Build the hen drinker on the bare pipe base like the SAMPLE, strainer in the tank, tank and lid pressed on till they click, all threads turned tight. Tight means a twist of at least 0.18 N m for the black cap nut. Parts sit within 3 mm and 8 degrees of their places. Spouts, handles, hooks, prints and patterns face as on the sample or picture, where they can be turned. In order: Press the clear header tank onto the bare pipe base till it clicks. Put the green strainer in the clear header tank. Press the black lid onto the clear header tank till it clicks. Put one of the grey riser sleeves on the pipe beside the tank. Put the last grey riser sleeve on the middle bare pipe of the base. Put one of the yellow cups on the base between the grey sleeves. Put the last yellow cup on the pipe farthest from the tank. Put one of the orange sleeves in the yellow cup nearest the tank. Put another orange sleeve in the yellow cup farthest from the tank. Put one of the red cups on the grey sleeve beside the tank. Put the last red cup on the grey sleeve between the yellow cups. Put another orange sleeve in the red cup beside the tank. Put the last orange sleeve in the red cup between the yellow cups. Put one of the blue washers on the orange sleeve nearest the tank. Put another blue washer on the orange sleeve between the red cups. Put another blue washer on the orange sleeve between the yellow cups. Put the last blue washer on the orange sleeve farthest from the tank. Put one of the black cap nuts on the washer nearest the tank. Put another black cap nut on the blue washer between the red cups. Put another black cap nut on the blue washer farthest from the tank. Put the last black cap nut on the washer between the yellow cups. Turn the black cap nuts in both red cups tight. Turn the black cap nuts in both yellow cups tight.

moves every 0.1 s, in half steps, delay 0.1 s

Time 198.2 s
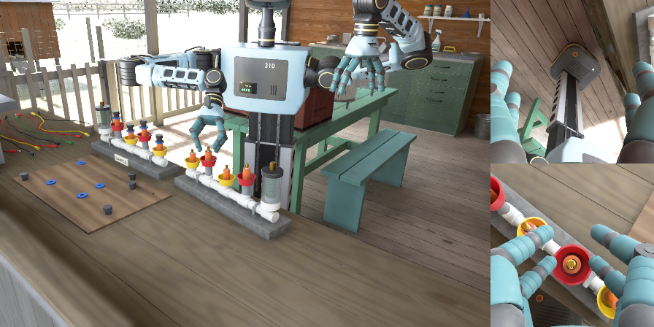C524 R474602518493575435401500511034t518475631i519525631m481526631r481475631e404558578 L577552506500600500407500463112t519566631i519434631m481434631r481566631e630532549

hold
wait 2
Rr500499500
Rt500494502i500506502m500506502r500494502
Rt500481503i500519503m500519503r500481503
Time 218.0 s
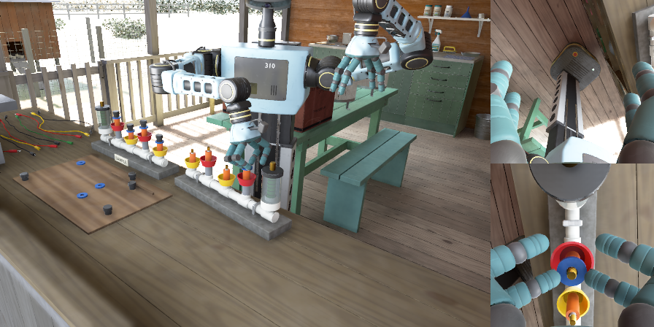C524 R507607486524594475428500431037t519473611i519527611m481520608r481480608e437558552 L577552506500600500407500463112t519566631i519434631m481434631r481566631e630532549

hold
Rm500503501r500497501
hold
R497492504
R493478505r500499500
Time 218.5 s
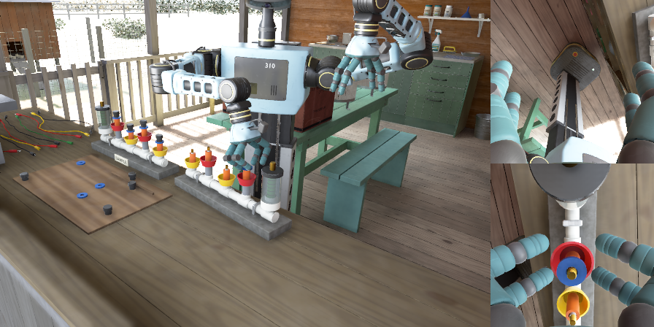C524 R507607486524594475428500431037t519473611i519527611m481526611r481474611e437558552 L577552506500600500407500462112t519566631i519434631m481434631r481566631e630532549

R476464507498506500500
R449456510498514500500
R416464513498524498500e439478528
R384482517498532498500
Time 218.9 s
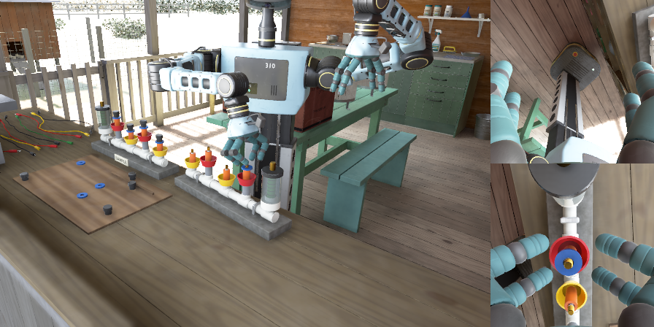C524 R505603487523594474426500432037t519473611i519527611m481527611r481473611e435556553 L577552506500600500407500462112t519566631i519434631m481434631r481566631e630532549

R363504518498538498500
R355522521496542497500
R354534523496544499500
R354540523496544499500
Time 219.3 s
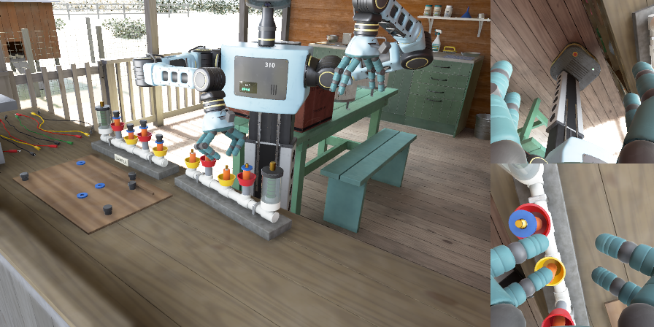C524 R485601489520593469415500448037t519473611i519527611m481527611r481473611e420555561 L577552506500600500407500463112t519566631i519434631m481434631r481566631e630532549

R354542523498544500500
R354544523498544500500
R354544523498544500500
R354544523496544501500
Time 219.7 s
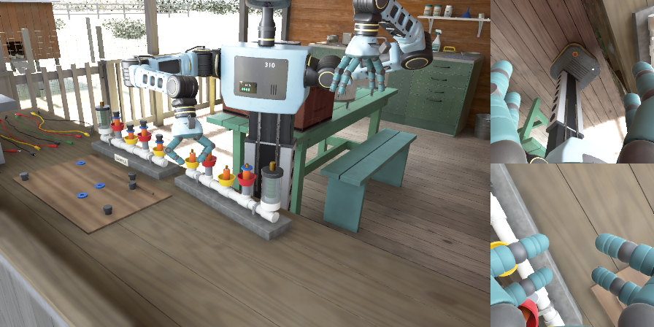C524 R462608491512592463405500470037t519473611i519527611m481527611r481473611e408558573 L577552506500600500407500462112t519566631i519434631m481434631r481566631e630532549

R354544525496544501500
R354542525496544501500
R353544527496544501500
R354542525496544501500
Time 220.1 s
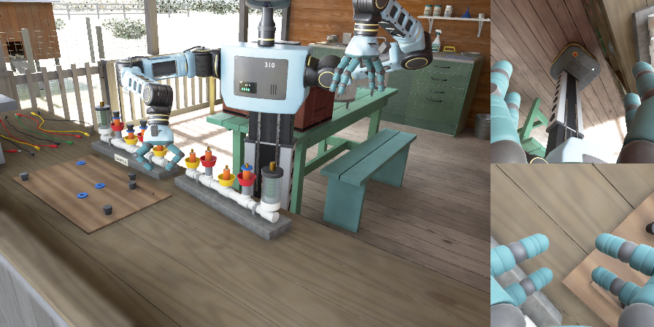C524 R439615494503591459400500493037t519473611i519527611m481527611r481473611e400561585 L577552506500600500407500462112t519566631i519434631m481434631r481566631e630532549

R355544527496546501500
R355542527495546503500
R355544527495544503500e488506540
R355542527495544503500e489500532
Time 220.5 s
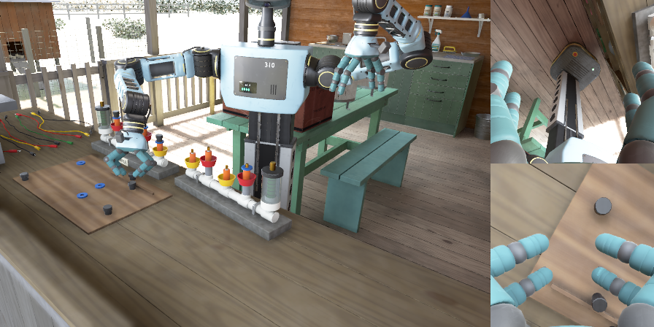C524 R412623498491590458402501521037t519473611i519527611m481527611r481473611e396563596 L577552506500600500407500462112t519566631i519434631m481434631r481566631e630532549

R355542527495544503500e493504525
R355542527495544503500
R364538527495542503500
R383536525497536504500
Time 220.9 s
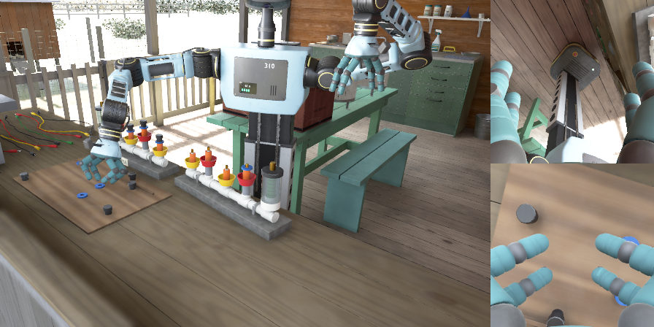C524 R389630502481589459410501543037t519473611i519527611m481527611r481473611e395564600 L577552506500600500407500462112t519566631i519434631m481434631r481566631e630532549

R408526520497530504500
R434520515498522502500
R457510509500514502500
hold
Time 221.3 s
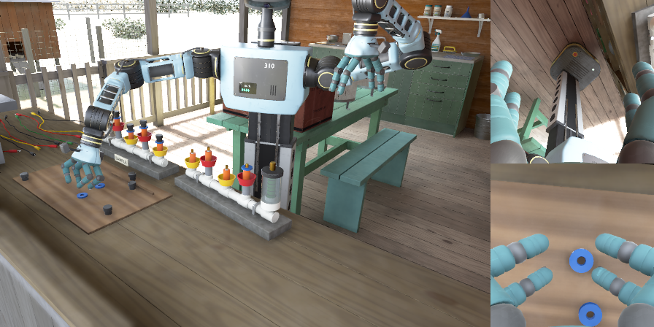C524 R374634504474588461418501557037t519473611i519527611m481527611r481473611e395565600 L577552506500600500407500463112t519566631i519434631m481434631r481566631e630532549

hold
R500500502
hold
hold
hold
